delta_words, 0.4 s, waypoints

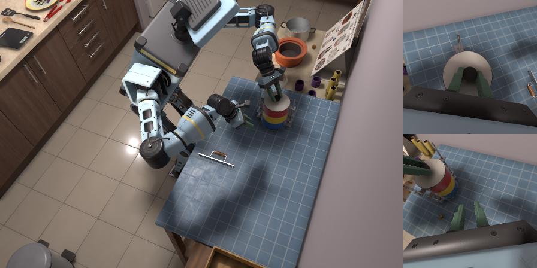R 107 1171 858, 60 79 11, 18 0 -98, 22. L 249 1199 1018, 33 82 -47, -82 0 -57, 31. Base. Camera 1376, -7 82 57, 100 9 0

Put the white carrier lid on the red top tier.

R left 4 down 4 near 1 tipnear 1 ccw 2 tipleft 1 open 40 L down 2 tipaway 0 open 15 B500500500
